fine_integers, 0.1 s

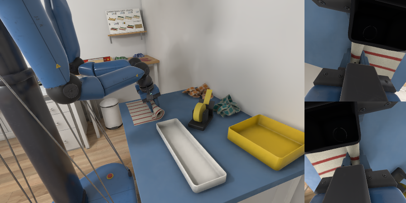R 428 16 23, 23 15 -96, 97 2 23, 27. L 426 109 23, 24 -13 -96, -97 -2 -23, 28. Base. Camera 275 -688 397, 18 89 -42, 97 -24 -10
42783,1602,2275,21115,22027,4083,2709,42561,10946,2281,-21550,21489,-4054,2850,0,0,0

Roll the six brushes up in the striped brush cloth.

42619,1626,2440,20396,21444,5163,2454,42412,10971,2399,-20837,20916,-5074,2614,5,5,0
